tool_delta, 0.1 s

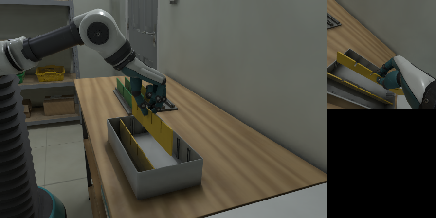R -30 236 613, 5 100 -2, 93 -3 35, 0, tips 16 39 124, 24 51 126, 7 52 125, -11 42 56, -22 42 51. Base. Camera 375, 1 35 94, 100 -2 0

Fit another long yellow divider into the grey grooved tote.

R502500505500499499500t501514495i498493497m499493497r500500500l500500500 B500500500
